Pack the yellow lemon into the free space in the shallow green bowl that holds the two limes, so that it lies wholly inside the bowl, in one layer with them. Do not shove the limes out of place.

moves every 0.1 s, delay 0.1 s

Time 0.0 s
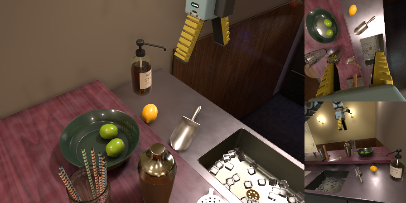C540 R528570376500600500579500561092e569513338

hold
B503500500
B511500500
B523500500
B534500500
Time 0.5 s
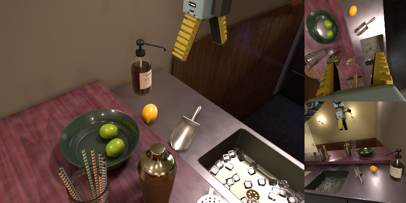C540 R525570379500600500579500561092e566513342

B544500500
B552500500
B558500500
B563500500
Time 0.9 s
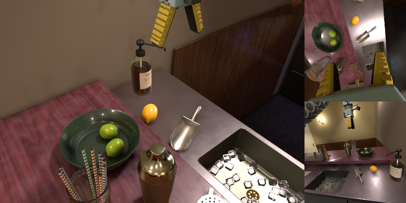C540 R512570397500600500579500561092e553513359

B565500499
B566499499
B564499500
B560500500
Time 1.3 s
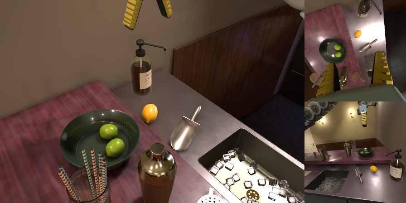C540 R494570420500600500579500561092e535513382

B554501500
B546500500
B538499500
B528500500
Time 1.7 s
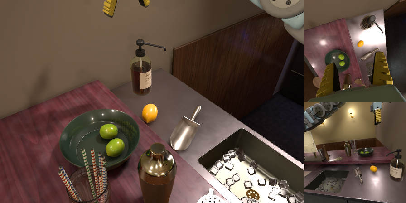C540 R482570435500600500579500561092e525513396

B517501500
hold
hold
hold
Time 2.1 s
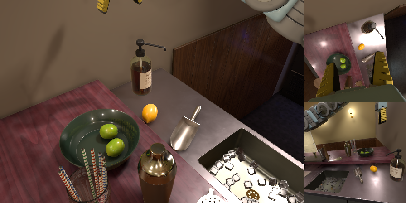C540 R479570440500600500579500561092e520513402

hold
hold
R501508500500502500500
R503518500500505500500
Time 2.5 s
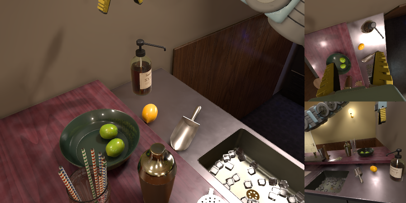C540 R479571440500600500580500560092e520515402

R505531499500508500500e498528492
R506540498500511500500e500528488
R508547497500513500500e502533487
R510550497501514500496
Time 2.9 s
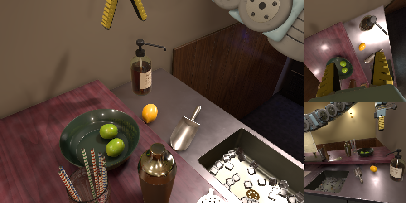C540 R481588439500600499588501547092e520527398

R511550496501515500500
R511549495500515500500
R512549495500515500500
R512548495501515500500
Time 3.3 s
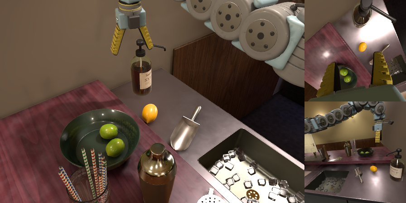C540 R486610438500600499597500526088e522542394

R513548494501515500500
R514546494501514500497
R511536495501511501500
R508524496500508501500
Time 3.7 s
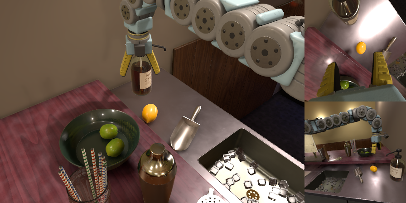C540 R492629435500600500600500506085e525552391

R506518498500507500500e504500498
R507520497500507500500e503492503
R507522495500507500500e503488508
R509525495501508500500e505488512
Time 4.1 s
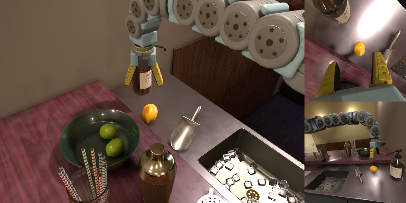C540 R495638434500600499600500495085e527550393

R510527495501509500500e506495513
R508523494500508501500e506501510
R507516497500506501500e506503506
R503508498
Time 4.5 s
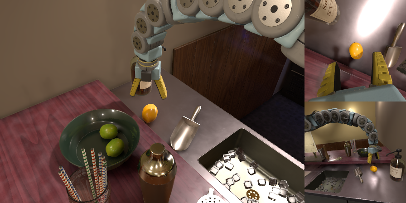C540 R498648432500600500599500484085e528549396

R501502500500501500500
hold
hold
R500509500
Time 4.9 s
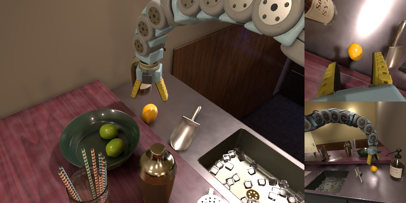C540 R499649432500600500598500482085e529550397

R500520500
R501530500
R501536499
R501535499
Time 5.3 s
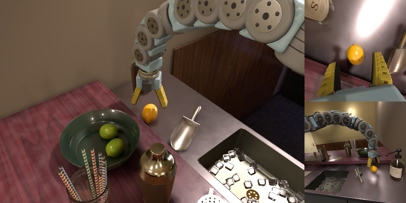C540 R499661431501600500598499482085e526558400

R501529499500501501500
R500521500
R500513500
R501507500
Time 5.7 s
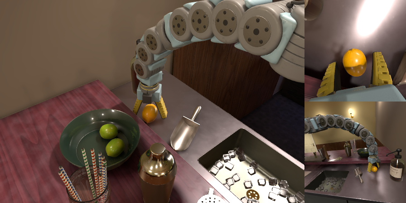C540 R499671431500600500598500481085e525565401

hold
R500500500
R500500500500500500463
R500500500
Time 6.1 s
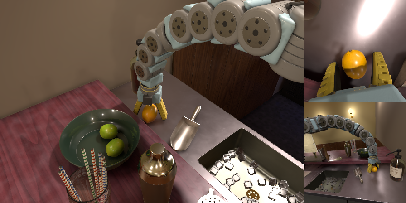C540 R499671431500600500598500481082e525566401

hold
hold
hold
hold
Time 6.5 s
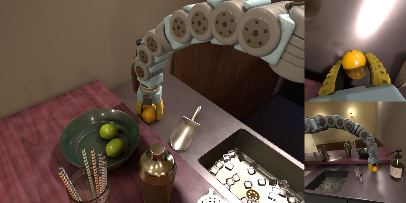C540 R499671431500600500598500481051e525566401

R500498500
R500490500
R499479501500502500500
R498465501500506500500
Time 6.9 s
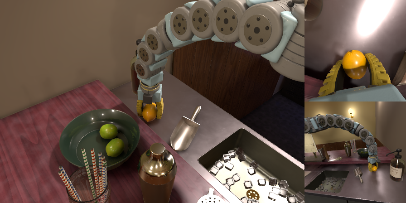C540 R499667431500600500598500480051e526562401

R497453501500509500500
R495447503500511499500
R493446505500512498500
R490451507500511498500
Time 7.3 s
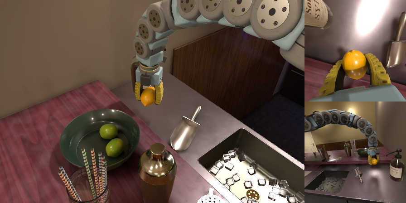C540 R497645432499600500594501465051e529549396

R488456508500510499500e493486491
R490464508500508500500e494494492
R492475505500505499500e493502493
R495487502500503499500e495504495
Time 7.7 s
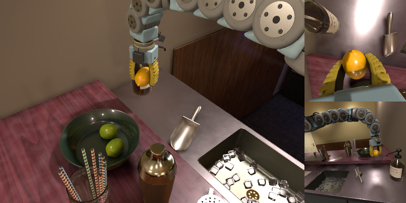C540 R494630435500600500589500454051e527545392

Re498502498
hold
hold
R496499493500502500500e497507493
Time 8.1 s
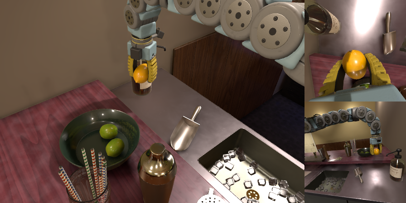C540 R493629435500600500588500453051e526546392

R490500484500505500500
R483500474500508500500
R477499466500511500500e489506473
R474499459500513500500
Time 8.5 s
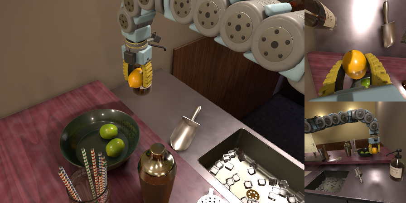C540 R486628425500600500582500443051e523549383

R474500456500514500500
R474500456500514500500
R474500456500514500500
R474500457499514500500
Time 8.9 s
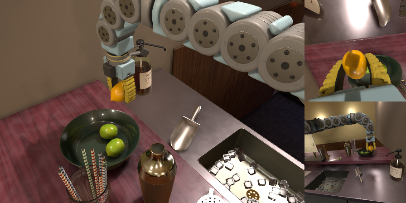C540 R474628406500600500568500427051e517550370

R474500457499514500500
R474500457500514500500
R475500457500514500500
R477500461500513501500
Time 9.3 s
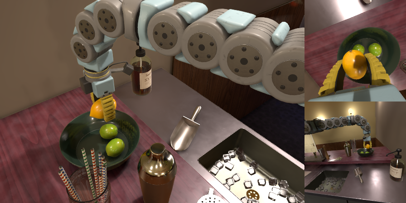C540 R464629389501600500553500415051e512550361

R479499466500511501500
R484499475499508500500
R490499485499505500500
R495499493
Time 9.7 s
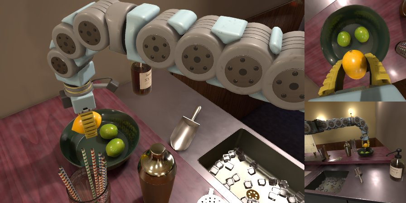C540 R455629375501600500540500408051e506551353

hold
hold
hold
R500507500
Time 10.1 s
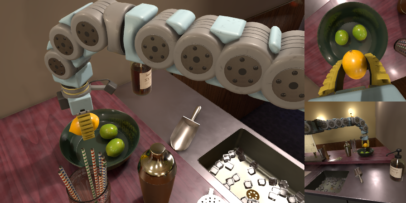C540 R455628375500600500539500408051e506550353

R500516500
R500526500
R500531500
R499531501
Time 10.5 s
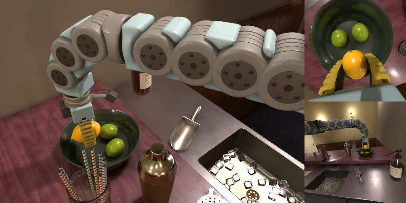C540 R455637374501600499539499408051e505554353

R499527500
R500520501
R499514500
R498508500
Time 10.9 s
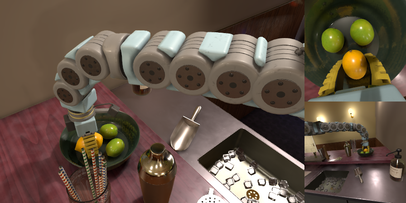C540 R455649374501600500539499408051e504563355

R499505500
hold
R501502500
hold
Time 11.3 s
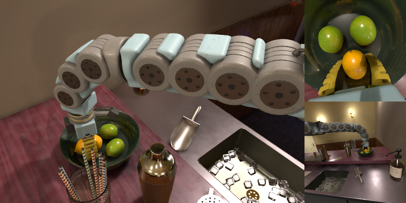C540 R454650374500600500539500408051e504564355

hold
R501502500501501500514
hold
R501502500500500499500
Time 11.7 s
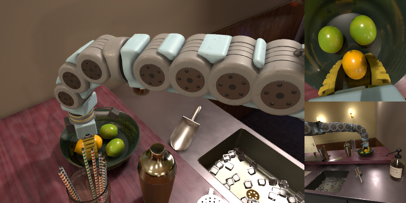C540 R454650374499600500539501408050e505564355

hold
hold
hold
hold
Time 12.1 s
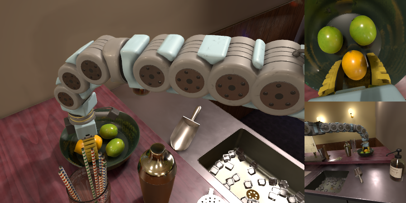C540 R455650374500600500539500408068e504564355

hold
R500495500
R500485500
R500472499
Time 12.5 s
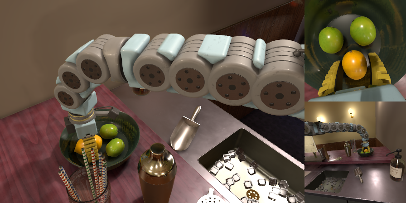C540 R455648374500600500539500408068e504562355

R500459499
R500453500500500500517
R500451500
R499457500500500499523
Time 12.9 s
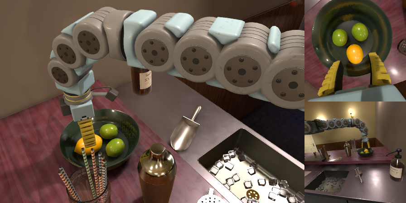C540 R455628374499600500539500408082e506549352

R499469500
R502484501
R501494501
hold
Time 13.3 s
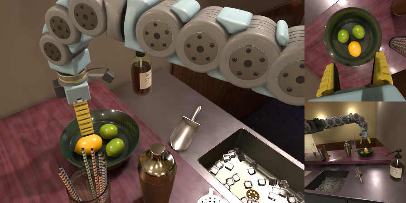C540 R455619374499600500539500408092e507545351

hold
hold
hold
hold
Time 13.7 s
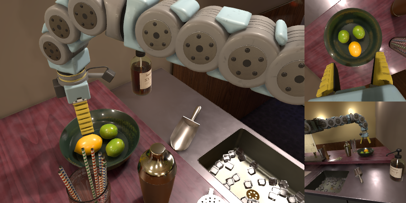C540 R455619374500600500539500408092e506545352

hold
hold
hold
hold
